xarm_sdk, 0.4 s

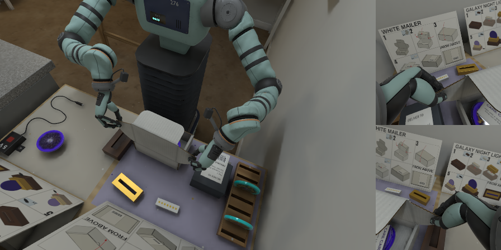R 535 24 160, -3 52 -85, 95 -24 -18, 0, tips 12 32 105, 18 41 105, 4 46 105. L 555 294 160, -10 -51 -85, -98 -9 17, 0, tips 12 -30 104, 17 -41 104, 3 -44 105. Base. Camera 792 312 704, -54 -11 -84, -36 93 10
right.set_servo_cartesian([534.9, 24.3, 160.0, -168.3, -29.3, 69.9])
right.set_gripper_position(0)
right.move_thumb(12.1, 32.4, 104.6)
right.move_index(17.9, 41.5, 105.2)
right.move_middle(4.0, 46.0, 104.8)
left.set_servo_cartesian([555.2, 293.7, 160.1, 168.6, -29.5, -78.8])
left.set_gripper_position(0)
left.move_thumb(12.4, -30.1, 103.7)
left.move_index(17.4, -41.2, 104.4)
left.move_middle(3.4, -43.9, 105.3)
base.move(0.0, 0.0, 0.0)

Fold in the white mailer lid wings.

right.set_servo_cartesian([517.8, 36.9, 159.8, -168.6, -29.4, 54.2])
right.move_thumb(15.2, 47.4, 98.6)
right.move_index(16.5, 35.1, 101.4)
right.move_middle(4.1, 42.4, 103.1)
left.set_servo_cartesian([536.0, 284.6, 160.7, 168.6, -29.8, -62.9])
left.move_thumb(14.4, -43.1, 99.7)
left.move_index(16.4, -34.2, 101.4)
left.move_middle(3.4, -36.9, 102.3)
base.move(0.0, 0.1, 0.0)
